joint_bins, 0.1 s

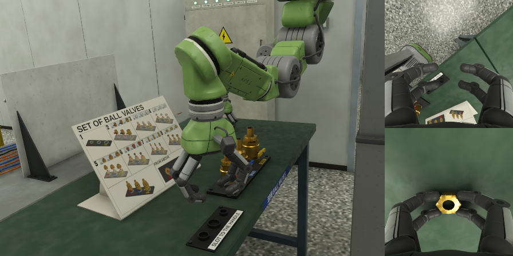R joints 18 28 16 30 154 89 -47, 563 -352 1, 0 0 -100, -100 -5 0, 29, tips 18 -23 131, 18 22 130, -18 21 130, -18 -22 131. L joints 83 -4 62 54 120 148 -96, 134 641 221, 0 0 -100, 67 74 0, 37, tips 19 27 130, 18 -26 131, -18 -26 130, -18 26 131. Torso joints 847. Base. Camera -140 1168 532, 48 -83 -29, -87 -48 -8

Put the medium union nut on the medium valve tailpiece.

128 128 128 128 128 128 128 47 128 128 128 128 128 128 128 128 128 128 128 128 128 128 128 128 128 128 128 75 128 128 128 128 128 128 128 128 128 128 128 128 128 128 128 128
